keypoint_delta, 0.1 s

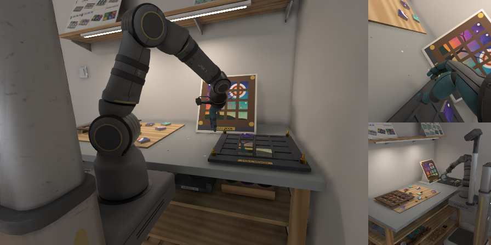R 116 198 761, 0 100 0, 4 0 100, 50, tips 12 8 104, 18 70 105, 3 70 105. Base. Camera 273, -1 22 98, 100 6 0

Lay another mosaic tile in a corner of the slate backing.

R436500547514500496487500504t500500500i500499500m500500500
